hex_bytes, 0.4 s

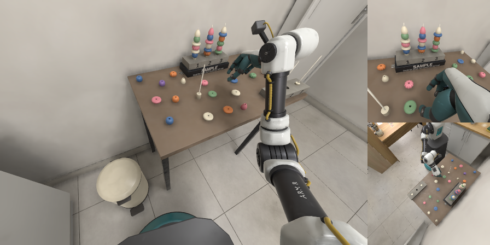R 208 296 487, -47 88 8, 17 0 99, 22, tips 15 21 124, 16 72 126, 6 43 74, -10 40 66, -21 39 59. Base. Head -14 37. Camera 409, 5 79 62, 100 -6 0

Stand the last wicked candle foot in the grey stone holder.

9C96A0AB78AC8616EEC63800800800800800800800800800800800800800800800800800800800800
